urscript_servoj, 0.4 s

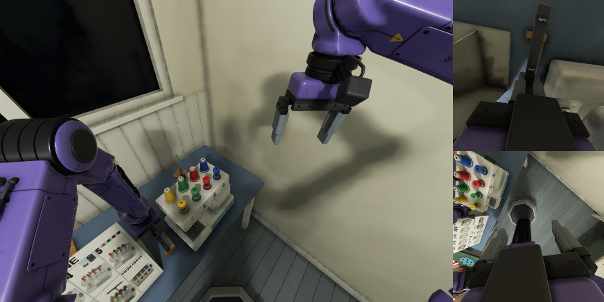R joints 152 41 68 98 7 -134 104, 388 -169 1320, 0 0 -100, 0 -100 0, 94. L joints 126 4 -8 119 28 -8 17, 381 306 821, -1 1 -100, 75 -66 -2, 16. Torso joints 799. Base. Camera 133 -3 1520, 73 -2 -68, -3 -100 0
servoj([2.6578, 0.7190, 1.1913, 1.7183, 0.1239, -2.3307, 1.8181]) # right
rq_move(0) # right
servoj([2.1924, 0.0746, -0.1385, 2.0852, 0.4893, -0.1471, 0.2910]) # left
rq_move(211) # left
set_torso([0.799])
set_base([0.000, 0.000, 0.0000])

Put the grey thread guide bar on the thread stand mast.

servoj([2.4409, -0.0226, -0.1804, 2.1978, 0.5133, -0.3355, 0.3650]) # left
rq_move(255) # left
set_base([0.000, 0.000, -0.0003])
